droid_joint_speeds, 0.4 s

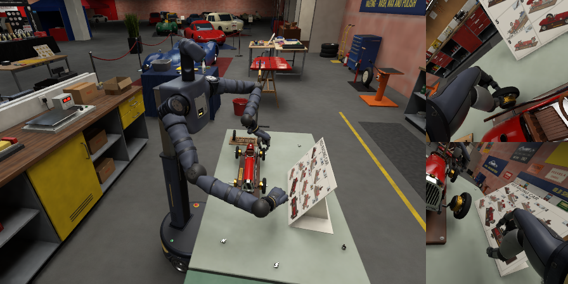R joints 40 29 -21 47 105 -77 -91, 619 -230 89, 15 50 -85, 27 81 53, 35, tips 15 13 124, 14 81 126, 6 43 74, -10 40 66, -22 39 59. L joints 78 45 -112 126 25 -85 112, 455 174 110, 5 2 -100, -96 -28 -5, 4, tips 15 -34 124, 17 -61 126, 7 -45 63, -10 -43 56, -22 -42 51. Torso joints 814. Base. Camera 700 -1112 892, -37 79 -49, 91 41 -3

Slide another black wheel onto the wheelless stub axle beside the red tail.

[0.00, 0.00, 0.00, 0.00, 0.00, 0.00, 0.00, 0.64, 0.000, 0.000, 0.000, 0.000, 0.000, 0.000, 0.000, 0.000, 0.000, 0.000, 0.000, 0.000, 0.000, 0.000, 0.000, 0.13, 0.02, 0.01, 0.08, 0.13, -0.03, -0.02, 0.89, -0.001, 0.018, 0.003, -0.002, -0.023, 0.004, 0.000, 0.000, 0.000, 0.000, 0.000, 0.000, 0.000, 0.000, 0.000, 0.000, 0.000, 0.000, 0.000]
